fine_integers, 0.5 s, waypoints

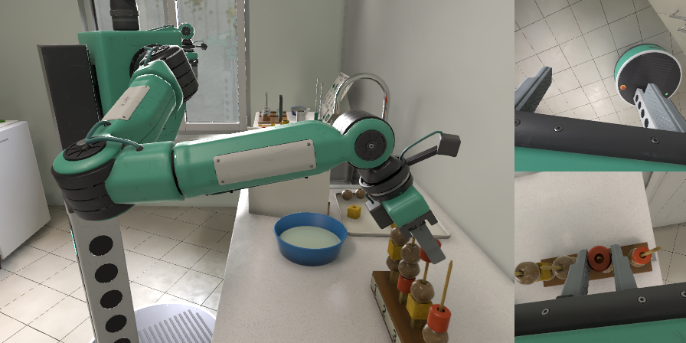R 242 -836 1105, 46 -34 -82, -58 -81 0, 25. L 442 515 1217, 0 0 -100, 0 -100 0, 110. Base. Camera -229 -1082 1409, 51 78 -36, 84 -55 -1
24180,-83639,110524,26918,-8648,8495,2544,44173,51496,121683,31397,7,-25,11000,0,0,0

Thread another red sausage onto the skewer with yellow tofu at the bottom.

24176,-83737,105691,26957,-8672,8438,2396,44170,51415,121724,31409,6,-13,11000,6,4,1
